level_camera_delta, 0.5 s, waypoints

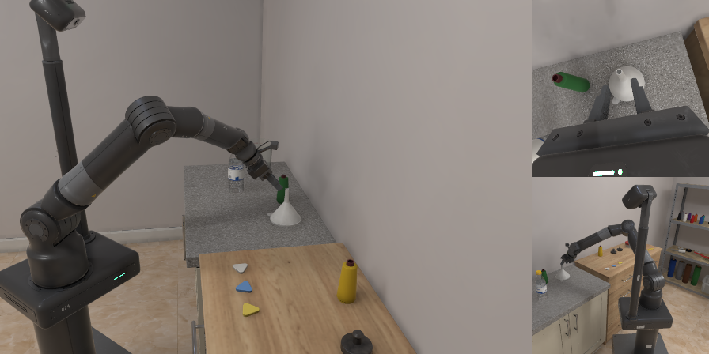R 55 605 1383, 64 75 15, 22 1 -98, 38. Camera 1579, 1 39 92, 100 -3 0

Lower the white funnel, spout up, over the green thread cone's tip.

R544550508500500500493
